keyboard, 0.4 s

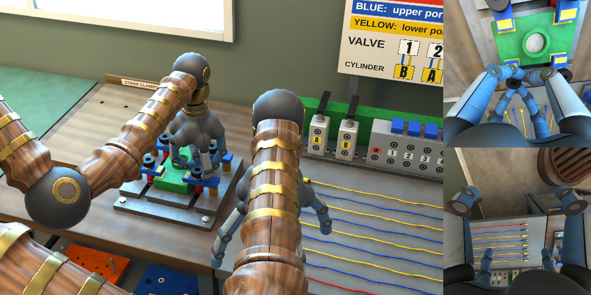R 73 730 659, 0 100 0, -34 0 94, 195, tips 0 -110 179, 109 0 179, 0 109 179, -109 0 179. L -78 848 1016, 1 100 0, -31 0 95, 22, tips 0 20 176, 13 20 170, -6 -22 177, -16 -6 174. Base. Camera 952, -2 61 79, 100 3 0

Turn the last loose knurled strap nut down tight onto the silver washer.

L> z6 thumb 0 12 5 index 14 6 6 middle -2 -20 9 ring -16 0 8 B -1 0 0.0
